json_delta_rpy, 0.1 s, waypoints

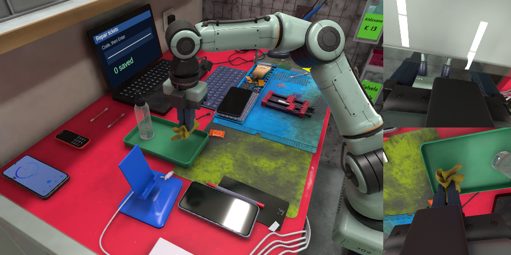R 43 -621 85, 0 1 -100, 3 -100 -1, 8. L 361 -41 97, 0 0 -100, 0 -100 0, 94. Camera 509 -347 522, -67 -37 -64, -47 88 -2

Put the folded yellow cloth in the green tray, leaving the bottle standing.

{"right": {"position": {"x": 9.2, "y": -19.0, "z": -17.9}, "rotation": {"roll": -0.7, "pitch": -0.1, "yaw": 0.2}}, "left": {"position": {"x": 0.0, "y": -0.3, "z": -0.6}}}
